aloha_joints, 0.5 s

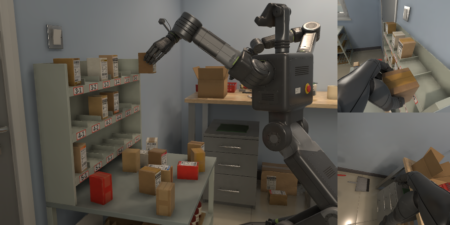R joints -6 126 20 127 91 -50 58, 417 -283 1069, 0 0 -100, 100 0 0, 96, tips 15 -12 123, 21 106 124, 4 106 125, -13 107 122, -28 104 102. L joints 139 35 -120 90 78 -115 167, 527 353 1200, 56 31 -77, 48 -88 0, 50, tips 16 -11 125, 21 -76 125, 4 -76 125, -13 -76 122, -28 -90 109. Torso joints 265. Base. Camera -638 1362 1237, 70 -69 -19, -70 -71 -1
[2.422, 0.617, -2.103, 1.575, 1.369, -2.011, 2.910, 0.52, 0.016, -0.011, 0.125, 0.021, -0.076, 0.125, 0.004, -0.076, 0.125, -0.013, -0.076, 0.122, -0.028, -0.090, 0.109, -0.112, 2.203, 0.344, 2.220, 1.592, -0.867, 1.009, 1.00, 0.015, -0.012, 0.123, 0.021, 0.106, 0.124, 0.004, 0.106, 0.125, -0.013, 0.107, 0.122, -0.028, 0.104, 0.102, 0.265, 0.000, 0.000, 0.000]

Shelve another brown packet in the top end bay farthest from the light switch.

[2.389, 0.604, -2.116, 1.488, 1.322, -1.964, 2.837, 0.36, 0.017, -0.026, 0.124, 0.021, -0.067, 0.124, 0.004, -0.071, 0.124, -0.013, -0.076, 0.121, -0.027, -0.090, 0.109, -0.114, 2.205, 0.345, 2.219, 1.592, -0.867, 1.009, 1.00, 0.015, -0.012, 0.123, 0.021, 0.106, 0.124, 0.004, 0.106, 0.125, -0.013, 0.107, 0.122, -0.028, 0.104, 0.102, 0.265, 0.000, 0.000, 0.000]
